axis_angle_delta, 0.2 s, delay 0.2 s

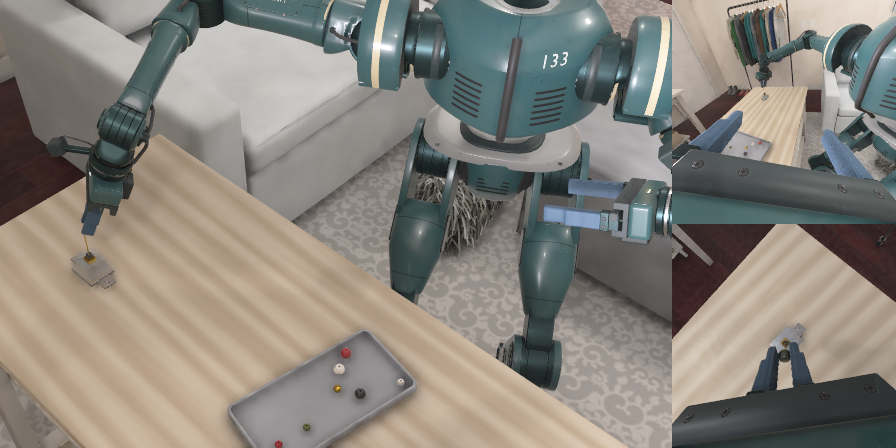R 384 -649 116, 19 -38 -91, -89 -45 0, 17. L 377 102 335, -20 -95 -24, -90 28 -33, 110. Base. Camera 1274 7 1119, -69 -18 -70, -25 97 0

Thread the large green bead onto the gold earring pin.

right position: 0.7 -1.2 -0.4; rotation: -0.04 -0.29 -0.96 0.2; gripper: 1.5
base: 0.0 0.0 0.0
